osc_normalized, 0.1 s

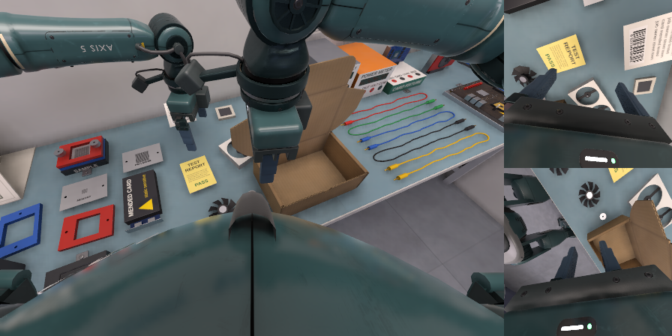R 294 -19 225, 0 1 -100, 99 11 0, 42. L 487 140 112, 1 0 -100, 100 -8 1, 110. Base. Head 0 54. Camera 102 0 477, 58 0 -81, 0 -100 0

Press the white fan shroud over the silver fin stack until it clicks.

[0.000, 0.000, 0.000, 0.000, 0.000, 0.000, 0.24, 0.051, -0.129, -0.037, 0.004, -0.003, 0.193, -1.00, 0.000, 0.000, 0.000, 0.000, 0.000]
